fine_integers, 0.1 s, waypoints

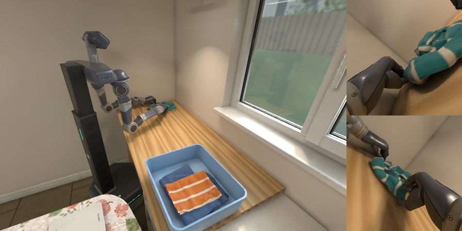R 565 -88 826, 46 29 -84, 71 44 54, 29, tips 15 25 125, 21 69 125, 4 69 125, -13 70 121, -27 72 109. L 656 135 822, 69 -5 -73, -67 36 -65, 0, tips 15 -43 124, 21 -52 126, 5 -46 124, -12 -47 122, -27 -49 109. Base. Camera -425 -1165 1542, 65 61 -46, 68 -73 0
56521,-8781,82632,13522,24234,7156,2859,1511,2549,12469,2109,6911,12550,371,6905,12537,-1266,6951,12121,-2737,7177,10911,65632,13466,82243,-13810,20583,-6120,0,1471,-4259,12446,2132,-5192,12614,542,-4589,12379,-1240,-4663,12175,-2730,-4878,10933,0,0,0

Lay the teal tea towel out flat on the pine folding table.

56527,-8834,83170,13837,24458,6598,3485,1516,2111,12512,2108,7114,12546,374,7067,12540,-1265,7110,12119,-2734,7384,10907,65676,13513,82216,-13837,20656,-6111,0,1893,-7229,10967,1936,-3214,11719,480,-3965,12095,-1240,-4655,12175,-2703,-4944,10927,-13,12,1
